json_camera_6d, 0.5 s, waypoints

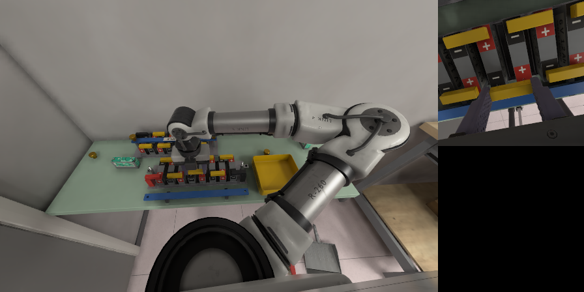R -85 89 528, 0 64 77, 100 -5 3, 53. Base. Head -6 48. Camera 544, 0 -66 -75
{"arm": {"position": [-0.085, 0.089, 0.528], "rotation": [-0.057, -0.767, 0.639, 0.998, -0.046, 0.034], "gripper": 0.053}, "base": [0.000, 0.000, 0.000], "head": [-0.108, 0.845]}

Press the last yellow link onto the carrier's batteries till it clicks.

{"arm": {"position": [-0.085, 0.104, 0.545], "rotation": [-0.045, -0.767, 0.640, 0.999, -0.035, 0.029], "gripper": 0.043}, "base": [0.000, 0.000, 0.000], "head": [-0.108, 0.845]}
